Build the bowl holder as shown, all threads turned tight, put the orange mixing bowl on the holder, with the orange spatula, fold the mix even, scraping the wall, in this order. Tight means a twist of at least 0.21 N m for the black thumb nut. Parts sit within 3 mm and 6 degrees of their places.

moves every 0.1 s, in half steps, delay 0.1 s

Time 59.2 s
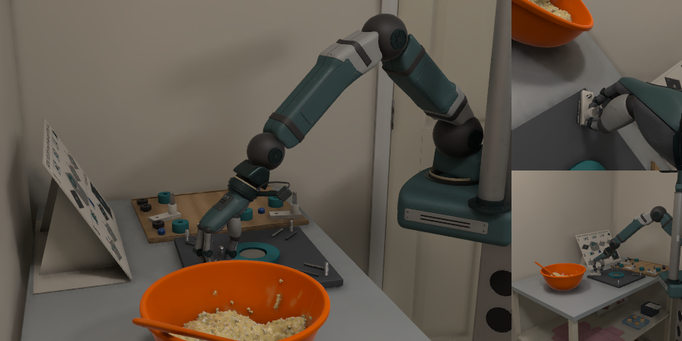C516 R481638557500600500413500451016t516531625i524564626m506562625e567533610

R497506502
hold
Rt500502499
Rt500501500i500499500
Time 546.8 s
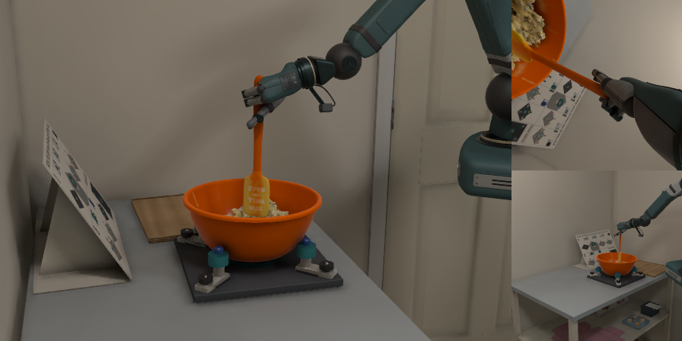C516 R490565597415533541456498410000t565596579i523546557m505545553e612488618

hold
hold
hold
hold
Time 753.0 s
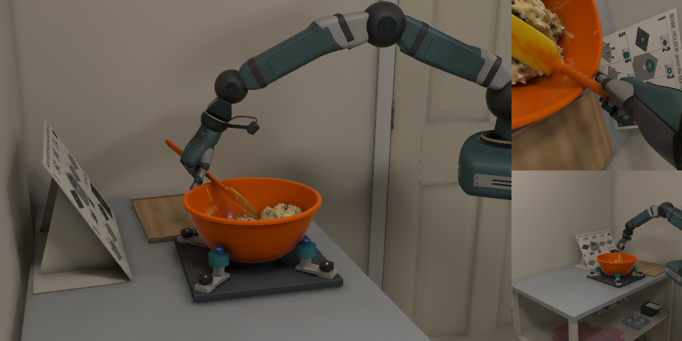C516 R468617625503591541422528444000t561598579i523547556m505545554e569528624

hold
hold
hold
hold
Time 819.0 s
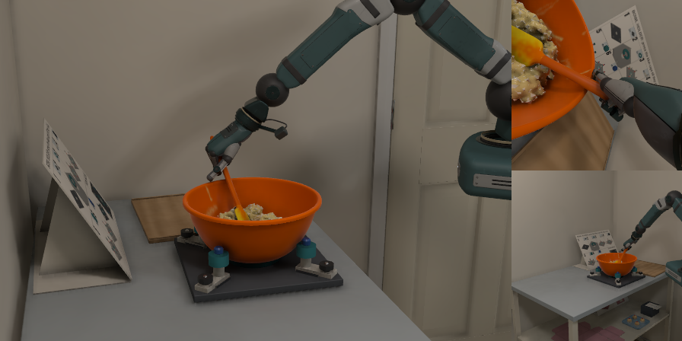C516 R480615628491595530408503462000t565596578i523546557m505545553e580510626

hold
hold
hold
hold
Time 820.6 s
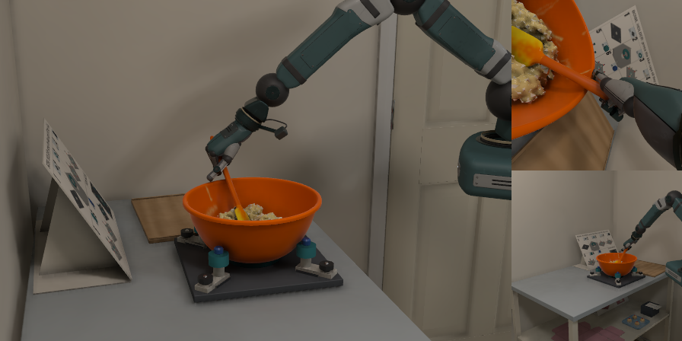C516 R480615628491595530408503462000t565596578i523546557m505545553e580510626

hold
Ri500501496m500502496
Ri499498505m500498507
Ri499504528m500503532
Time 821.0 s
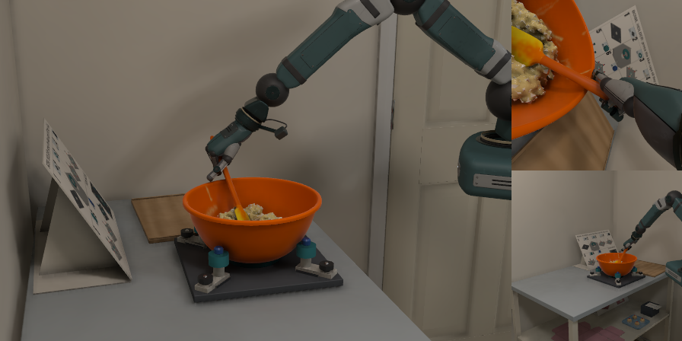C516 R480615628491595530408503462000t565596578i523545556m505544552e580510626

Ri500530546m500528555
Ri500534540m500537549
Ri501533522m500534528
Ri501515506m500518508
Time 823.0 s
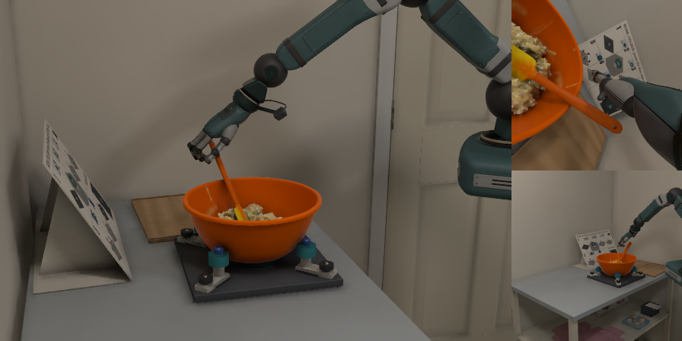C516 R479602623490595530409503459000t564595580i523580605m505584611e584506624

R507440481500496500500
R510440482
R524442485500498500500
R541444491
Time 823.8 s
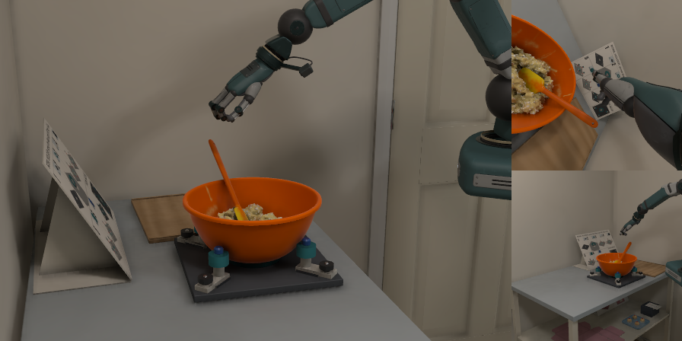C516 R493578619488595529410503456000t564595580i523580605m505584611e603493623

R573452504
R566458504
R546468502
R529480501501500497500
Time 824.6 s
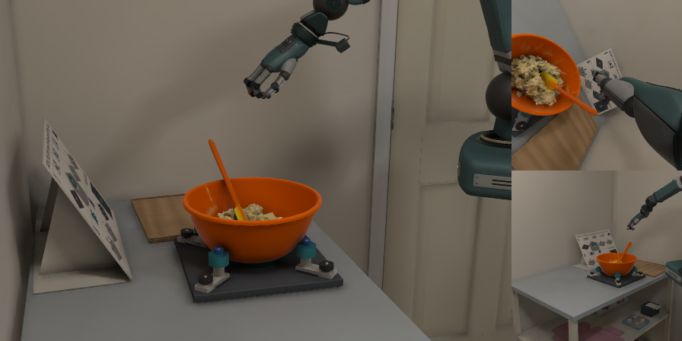C516 R510567620489595529410503456000t564595580i523580605m505584611e623485624

hold
hold
hold
hold
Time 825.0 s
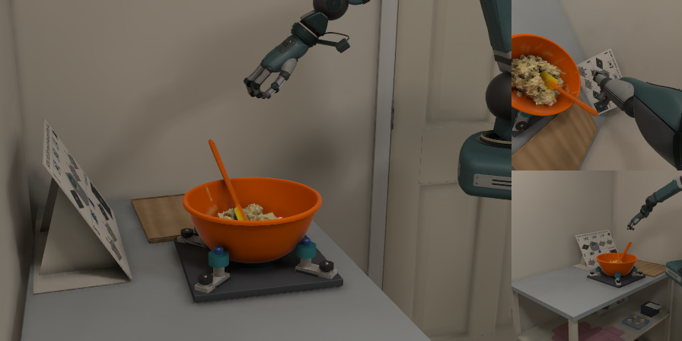C516 R510567619489595529410503456000t564595580i523580605m505584611e623485624

hold
hold
hold
hold
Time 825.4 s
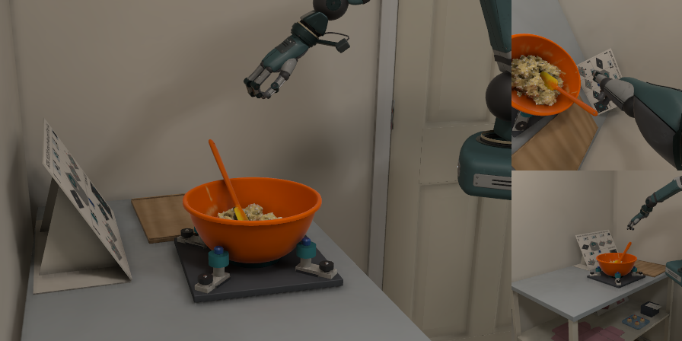C516 R510567619489595529410503456000t564595580i523580605m505584611e623485624

hold
hold
hold
hold
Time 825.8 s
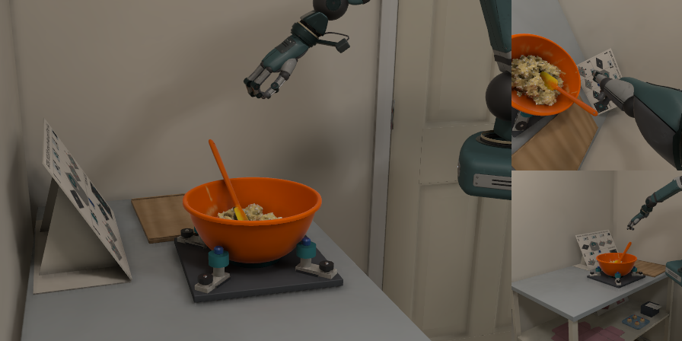C516 R510567619489595529410503456000t564595580i523580605m505584611e623485624

hold
hold
hold
hold
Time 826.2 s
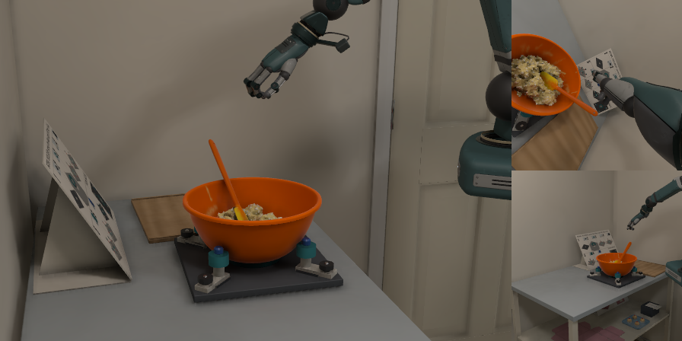C516 R510567619489595529410503456000t564595580i523580605m505584611e623485624

hold
hold
hold
hold
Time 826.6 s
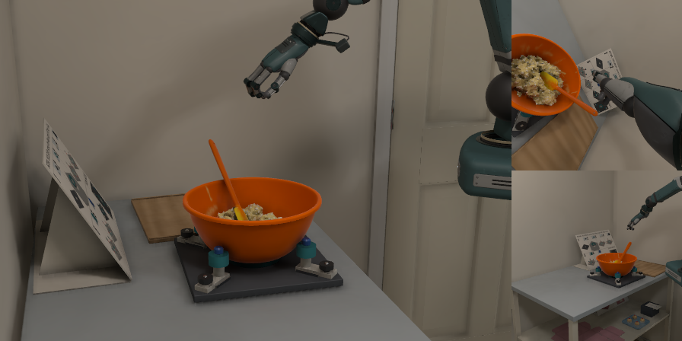C516 R510567619489595529410503456000t564595580i523580605m505584611e623485624

hold
hold
hold
hold
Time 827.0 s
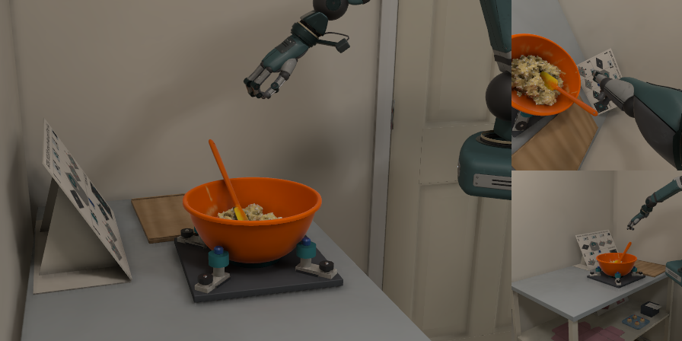C516 R510567619489595529410503456000t564595580i523580605m505584611e623485624

hold
hold
hold
hold
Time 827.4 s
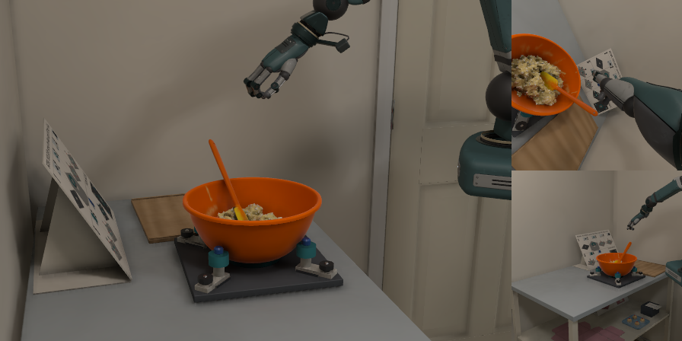C516 R510567619489595529410503456000t564595580i523580605m505584611e623485624

hold
hold
hold
hold
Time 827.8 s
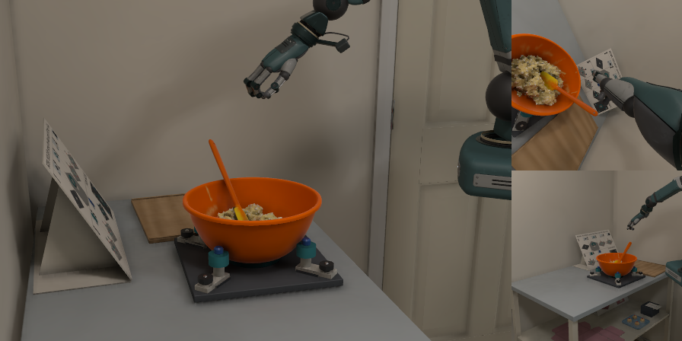C516 R510567619489595529410503456000t564595580i523580605m505584611e623485624

hold
hold
hold
hold
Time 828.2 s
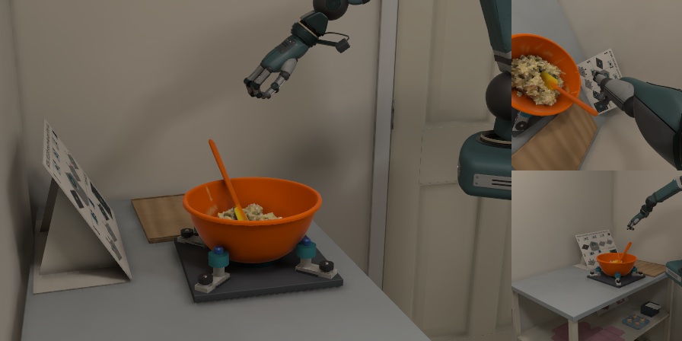C516 R510567619489595529410503456000t564595580i523580605m505584611e623485624

hold
hold
hold
hold
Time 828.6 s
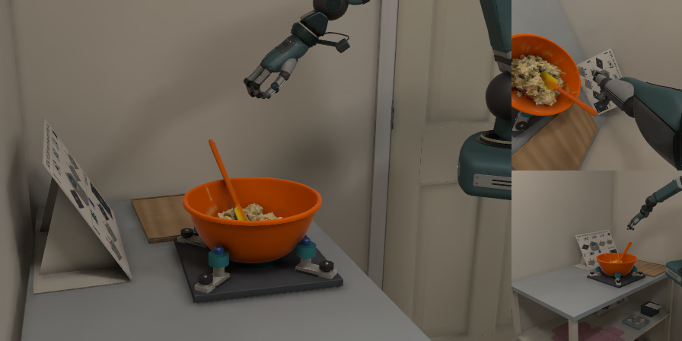C516 R510567619489595529410503456000t564595580i523580605m505584611e623485624

hold
hold
hold
hold
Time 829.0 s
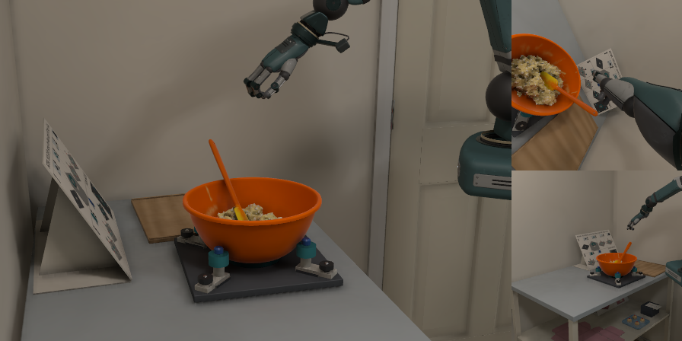C516 R510567619489595529410503456000t564595580i523580605m505584611e623485624

hold
hold
hold
hold
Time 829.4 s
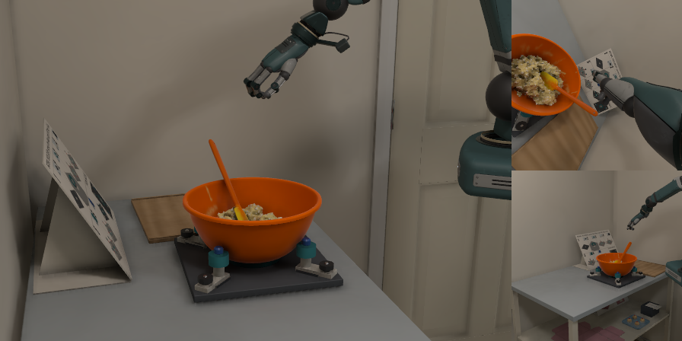C516 R510567619489595529410503456000t564595580i523580605m505584611e623485624

done
